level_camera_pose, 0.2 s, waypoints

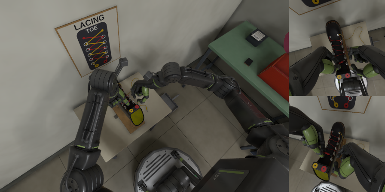R 28 622 263, -26 76 -59, -58 37 72, 6, tips 18 32 107, 18 62 108, 7 43 74, -10 40 66, -21 39 60. L -18 596 239, 62 75 -23, 61 -65 -45, 0, tips 15 -41 125, 17 -52 126, 7 -44 68, -10 -41 61, -21 -40 55. Base. Camera 800, 10 90 42, 99 -11 0
R507655316474576441442537572006t500500500i500500500m500500500r500500500l500500500 L495649310562575477561435455000t500500500i500500500m500500500r500500500l500500500 B500500500

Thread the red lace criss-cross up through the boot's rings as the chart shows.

L495649310563575477561435454000t500495499i501506498l501500499
